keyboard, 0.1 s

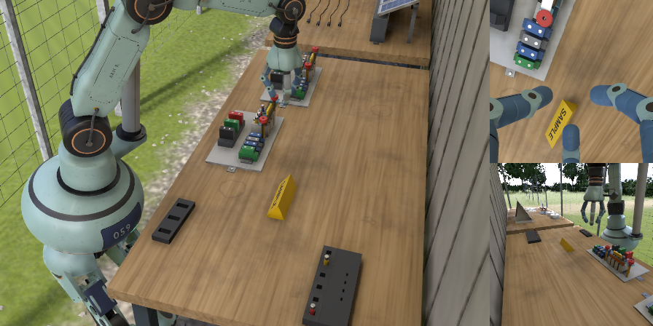R 105 718 1260, 1 100 1, 92 -1 -39, 42, tips 0 -29 146, 25 14 146, -26 14 147. Base. Camera 935, 0 60 80, 100 0 0

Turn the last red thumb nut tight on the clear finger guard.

> a2 r2 s6
